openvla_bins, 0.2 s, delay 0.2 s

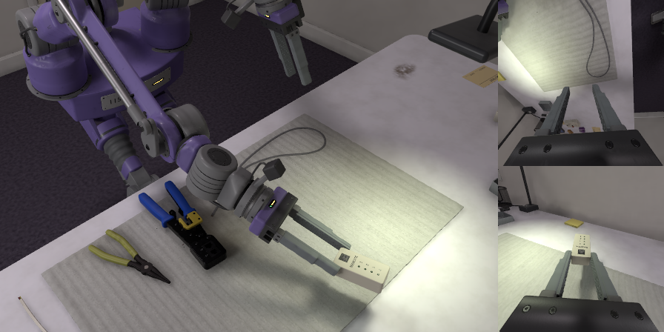R 136 141 739, 83 55 -13, -48 58 -66, 37. L 90 -173 885, 33 73 60, -45 -44 78, 45. Camera 679, 0 -73 -68

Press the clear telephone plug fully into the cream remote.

128 138 135 128 127 128 0 128 128 128 128 128 128 142
